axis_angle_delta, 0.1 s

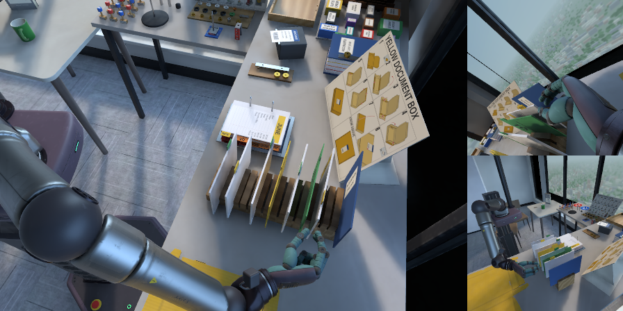R 740 -105 207, 35 93 -13, 94 -35 0, 9, tips 15 35 124, 23 59 125, 6 59 125, -10 40 66, -21 39 59. Base. Camera 589 -329 882, -4 54 -84, 100 5 -2

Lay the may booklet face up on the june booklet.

position: 0.5 0.8 -1.8; rotation: -0.15 -0.01 -0.99 0.3; thumb: 0.0 0.0 0.0; index: 0.0 0.0 0.0; middle: 0.0 0.0 0.0; ring: 0.0 0.0 0.1; little: 0.0 0.0 0.0
base: 0.0 0.0 0.0
